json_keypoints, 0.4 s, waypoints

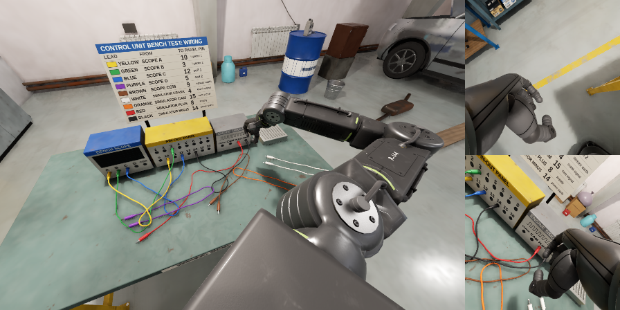R 370 -485 182, -2 5 -100, 92 -39 -4, 13, tips 14 21 90, 14 57 92, 6 36 62, -8 34 55, -18 33 50. L 411 559 149, -8 -52 -85, -33 -79 51, 14, tips 14 -21 91, 14 -58 92, 5 -37 62, -8 -34 56, -18 -33 50. Base. Head -50 46. Camera 107 -61 604, 45 -53 -72, -77 -64 0
{"right": {"points": [372.8, -490.5, 302.1, 355.1, -478.3, 182.9, 385.5, -491.1, 181.6], "thumb": [14.0, 21.2, 90.2], "index": [14.2, 57.2, 91.5], "middle": [5.5, 36.3, 62.0], "ring": [-8.2, 33.8, 55.5], "little": [-17.9, 32.9, 50.1]}, "left": {"points": [421.5, 620.7, 251.5, 405.8, 545.1, 158.1, 417.0, 572.1, 140.6], "thumb": [14.0, -20.8, 90.7], "index": [14.2, -58.1, 92.0], "middle": [4.8, -36.8, 62.2], "ring": [-8.4, -33.7, 55.6], "little": [-18.1, -33.0, 49.7]}, "base": [0.0, 0.0, 0.000], "head": [-0.871, 0.802]}

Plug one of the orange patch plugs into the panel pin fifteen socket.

{"right": {"points": [309.6, -479.2, 261.7, 269.0, -478.1, 147.5, 300.3, -468.9, 141.3], "thumb": [14.1, 21.1, 90.2], "index": [14.1, 56.9, 91.5], "middle": [5.5, 36.1, 61.3], "ring": [-8.3, 33.9, 54.7], "little": [-17.5, 33.0, 49.4]}, "left": {"points": [378.2, 521.0, 302.9, 370.3, 495.8, 184.7, 396.9, 517.1, 183.2], "thumb": [13.4, -20.6, 90.8], "index": [14.2, -57.8, 92.0], "middle": [4.7, -36.9, 62.4], "ring": [-8.4, -33.6, 55.5], "little": [-17.4, -33.1, 48.9]}}
